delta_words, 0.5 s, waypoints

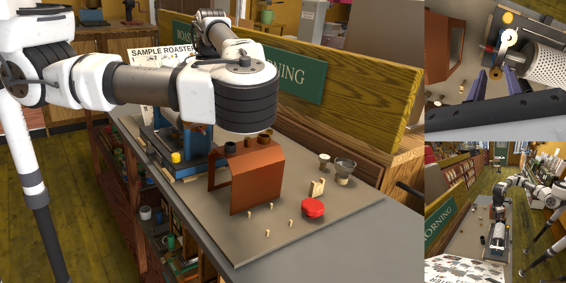R -3 318 784, 0 100 1, -87 -1 49, 34. Base. Camera 494, 1 46 89, 100 -2 0

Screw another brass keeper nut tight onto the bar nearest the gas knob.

R right 0 ccw 27 close 16 B500500500
